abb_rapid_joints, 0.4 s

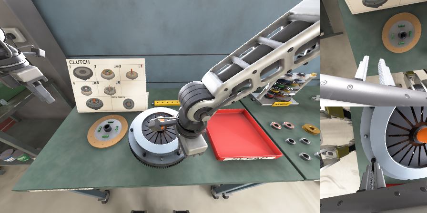R joints 129 16 -129 133 -74 48 -6, 272 -72 142, -1 -1 -100, 97 23 -1, 5. L joints 78 72 -62 95 -92 108 1, 419 419 233, 0 0 -100, -34 -94 0, 24. Torso joints 464. Base. Head 0 45. Camera 121 0 490, 71 0 -71, 0 -100 0
T_ROB_R: MoveAbsJ [128.7,15.8,-128.8,132.9,-73.8,48.1,-5.7], vmax, fine, tool0;
T_ROB_R: g_MoveTo 5.4;
T_ROB_L: MoveAbsJ [78.3,72.4,-61.7,94.9,-92.0,107.6,1.2], vmax, fine, tool0;
T_ROB_L: g_MoveTo 23.7;
Set_torso [464.4];
Set_base [0.0,0.0,0.0];
Set_head [0.1,45.0];

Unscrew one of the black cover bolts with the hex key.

T_ROB_R: MoveAbsJ [129.2,16.4,-128.7,133.0,-73.2,48.5,-4.8], vmax, fine, tool0;
T_ROB_R: g_MoveTo 0.4;
T_ROB_L: MoveAbsJ [78.4,72.4,-61.7,94.8,-92.0,107.6,1.2], vmax, fine, tool0;
Set_base [0.0,0.1,0.0];
